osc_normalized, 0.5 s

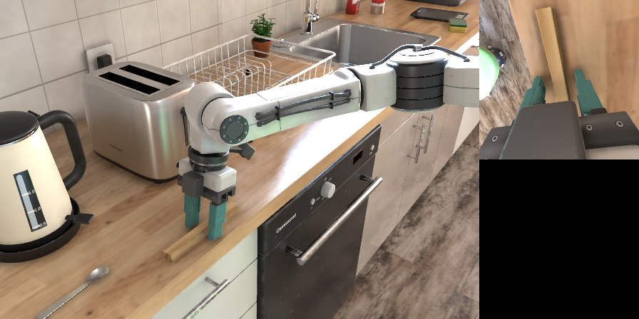R 541 647 16, -13 12 -98, 70 71 -1, 46. Camera -122 645 563, 85 -8 -52, -11 -99 -1

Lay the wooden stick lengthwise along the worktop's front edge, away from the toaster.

[-0.008, -0.004, 0.285, 0.000, 0.000, 0.000, -1.00]
